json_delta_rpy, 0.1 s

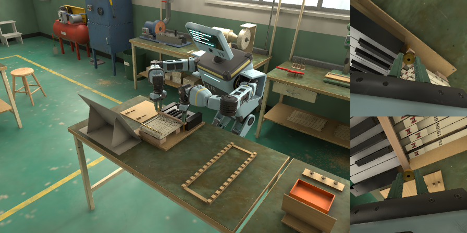R 510 -141 119, 0 0 -100, 99 11 0, 26. L 448 78 118, 0 0 -100, 77 63 0, 26. Base. Camera 1375 1307 1032, -49 -71 -50, -83 56 1

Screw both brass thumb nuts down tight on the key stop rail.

{"right": {"position": {"x": 0.8, "y": -0.4, "z": 0.0}, "rotation": {"roll": 0.0, "pitch": 0.0, "yaw": -12.7}, "grip": 0.00}, "left": {"position": {"x": -0.3, "y": -0.3, "z": -0.1}, "rotation": {"roll": 0.0, "pitch": 0.0, "yaw": -12.7}, "grip": 0.00}}
